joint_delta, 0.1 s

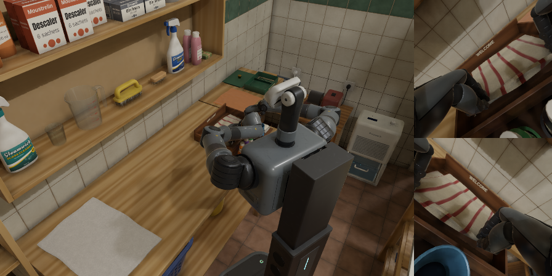R joints 31 69 -42 90 74 -40 0, 644 -368 866, 5 2 -100, 92 39 5, 0, tips 17 38 124, 24 50 125, 6 47 124, -14 43 57. L joints 82 -4 -94 64 47 -85 117, 566 -187 867, 6 3 -100, -92 -39 -6, 0, tips 15 -38 124, 24 -50 125, 6 -50 126, -13 -48 121. Torso joints 664. Base. Camera -504 680 1969, 66 -42 -62, -55 -84 0

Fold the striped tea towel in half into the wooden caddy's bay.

R504498500498500497500511t500492499i501513500m500517500r500499507 L500501501499500501497510t501509499i501486500m500490498r499486501 B500500500
